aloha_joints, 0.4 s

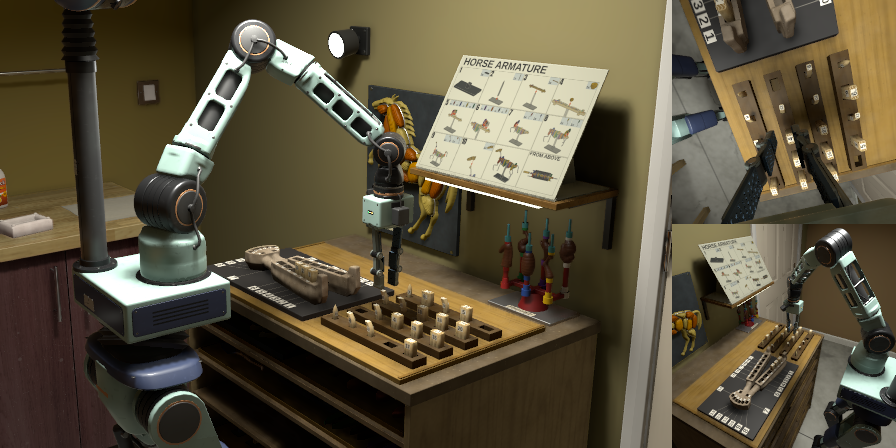R joints -16 33 -45 110 30 50 44, 456 -153 136, 0 0 -100, 100 1 0, 28. Torso joints 407. Base. Camera -711 -1538 767, 57 77 -27, 80 -60 1
[-0.273, 0.571, -0.780, 1.924, 0.524, 0.866, 0.775, 0.20, 0.407, 0.000, 0.000, 0.000]

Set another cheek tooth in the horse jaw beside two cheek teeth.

[-0.135, 0.670, -0.705, 1.887, 0.591, 0.804, 0.647, 0.20, 0.407, 0.000, 0.000, 0.000]
